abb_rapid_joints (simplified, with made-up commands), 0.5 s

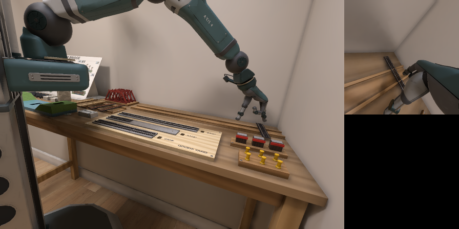R joints 32 59 71 13 2, 679 -367 63, 1 1 -100, 84 -55 0, 69, tips 15 -10 124, 15 103 125, 6 44 74. Torso joints 643. Base. Camera 43 -649 226, 60 75 -27, 80 -60 8
MoveAbsJ [32.0,58.7,71.3,12.8,1.6], v10, fine, tool0;
g_MoveTo 68.6;
Set_thumb [15.4,-10.2,123.6];
Set_index [15.3,103.4,124.5];
Set_middle [6.1,43.6,74.2];
Set_torso [642.5];
Set_base [0.0,0.0,0.0];

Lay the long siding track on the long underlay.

MoveAbsJ [33.1,62.1,65.1,13.6,16.3], v60, fine, tool0;
g_MoveTo 47.1;
Set_thumb [15.6,5.7,121.3];
Set_index [15.4,90.0,125.3];
Set_middle [6.0,43.8,74.3];
